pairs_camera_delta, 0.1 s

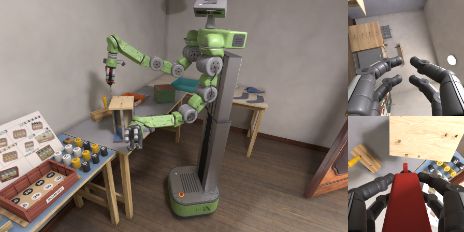R -453 -260 1251, -26 87 41, 30 48 -83, 35, tips 18 -25 145, 18 25 145, -18 26 146, -18 -24 145. L -171 111 730, 9 27 -96, -16 -95 -29, 11, tips 18 14 147, 18 -14 146, -18 -14 147, -18 14 146. Base. Camera 1620, 5 -88 -47

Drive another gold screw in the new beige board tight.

R: position x=+0 y=+0 z=-1 rotation rx=+0.0 ry=+0.1 rz=+0.1 grip=-15 thumb thumb_x=+1 thumb_y=+40 thumb_z=-21 index index_x=+0 index_y=-53 index_z=-34 middle middle_x=+0 middle_y=-54 middle_z=-35 ring ring_x=+0 ring_y=+51 ring_z=-34 | L: position x=+1 y=+0 z=+0 rotation rx=+0.0 ry=+0.0 rz=+0.1 grip=+1 thumb thumb_x=+0 thumb_y=+0 thumb_z=+0 index index_x=+0 index_y=+0 index_z=+0 middle middle_x=+0 middle_y=+0 middle_z=+0 ring ring_x=+0 ring_y=+0 ring_z=+0 | base forward=+0 left=+0 turn_left=+0.0
